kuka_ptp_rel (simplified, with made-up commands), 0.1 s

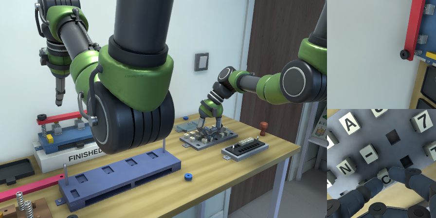R joints 18 5 79 38 -80 92, 501 -294 34, 0 -4 -100, -43 -90 4, 0, tips 0 -7 144, 12 17 146, -12 -22 98. L joints 0 9 113 0 -105 0, 636 221 303, 83 0 -55, -55 0 -83, 126, tips 0 75 145, 12 -74 147, -12 -74 147. Torso joints 842. Base. Camera -135 384 471, 77 -55 -34, -58 -82 2

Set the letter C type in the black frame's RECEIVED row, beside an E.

R: PTP_REL {A1 0.03, A2 -0.26, A3 1.43, A4 -0.13, A5 -0.94, A6 0.70}
